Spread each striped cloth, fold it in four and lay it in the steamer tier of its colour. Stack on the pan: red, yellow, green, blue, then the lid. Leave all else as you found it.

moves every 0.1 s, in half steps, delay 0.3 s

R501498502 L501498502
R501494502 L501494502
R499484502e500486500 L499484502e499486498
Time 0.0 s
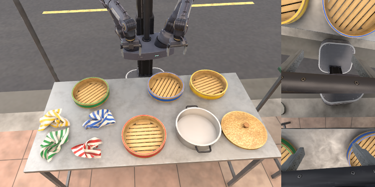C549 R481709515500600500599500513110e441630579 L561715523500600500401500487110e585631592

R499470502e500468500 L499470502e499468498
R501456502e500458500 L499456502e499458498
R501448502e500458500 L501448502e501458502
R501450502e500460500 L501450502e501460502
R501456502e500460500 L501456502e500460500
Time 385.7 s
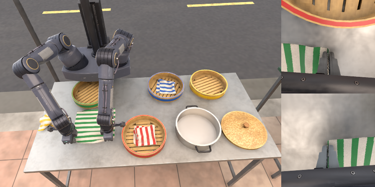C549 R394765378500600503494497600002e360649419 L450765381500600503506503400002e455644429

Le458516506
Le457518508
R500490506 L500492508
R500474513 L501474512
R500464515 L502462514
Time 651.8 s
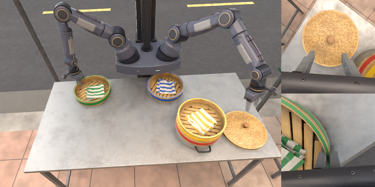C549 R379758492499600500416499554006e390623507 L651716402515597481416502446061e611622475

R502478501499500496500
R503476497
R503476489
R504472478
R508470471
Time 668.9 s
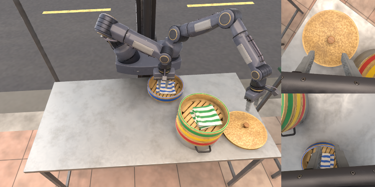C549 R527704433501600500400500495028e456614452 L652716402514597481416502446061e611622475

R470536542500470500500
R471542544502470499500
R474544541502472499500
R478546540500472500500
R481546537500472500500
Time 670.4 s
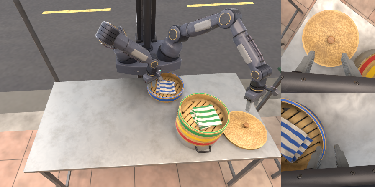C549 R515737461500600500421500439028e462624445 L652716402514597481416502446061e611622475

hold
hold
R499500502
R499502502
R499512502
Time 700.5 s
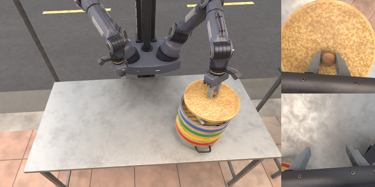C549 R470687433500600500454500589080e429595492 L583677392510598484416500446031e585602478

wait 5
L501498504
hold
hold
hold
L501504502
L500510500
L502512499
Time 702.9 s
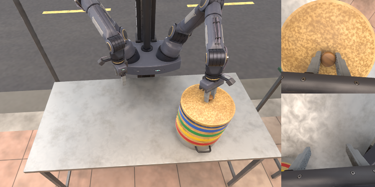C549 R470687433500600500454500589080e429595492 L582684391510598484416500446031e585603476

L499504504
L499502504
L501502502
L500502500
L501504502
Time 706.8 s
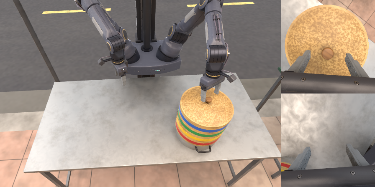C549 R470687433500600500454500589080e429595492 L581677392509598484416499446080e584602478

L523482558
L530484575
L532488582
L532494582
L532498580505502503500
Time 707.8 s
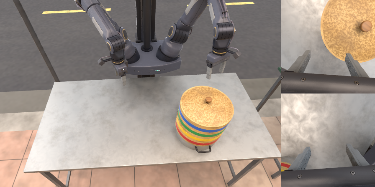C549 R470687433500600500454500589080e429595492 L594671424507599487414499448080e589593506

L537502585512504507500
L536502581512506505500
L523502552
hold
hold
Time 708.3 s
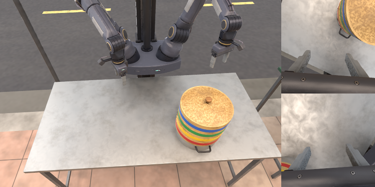C549 R470687433500600500454500589080e429595492 L605672449500600499411500454080e589591523

L498498501
hold
hold
hold
hold
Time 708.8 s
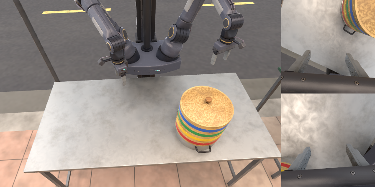C549 R470687433500600500454500589080e429595491 L606672450500600500411500454080e589591524

hold
hold
hold
hold
hold
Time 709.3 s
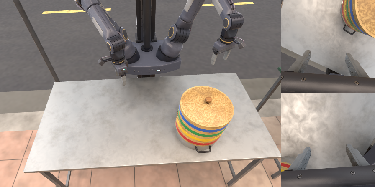C549 R470687433500600500454500589080e429595492 L606672450500600500411500454080e589591524

hold
hold
hold
hold
hold
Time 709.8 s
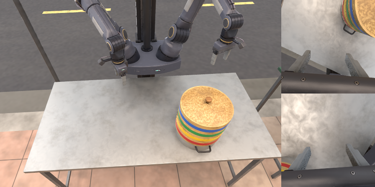C549 R470687433500600500454500589080e429595492 L606672450500600500411500454080e589591524

done
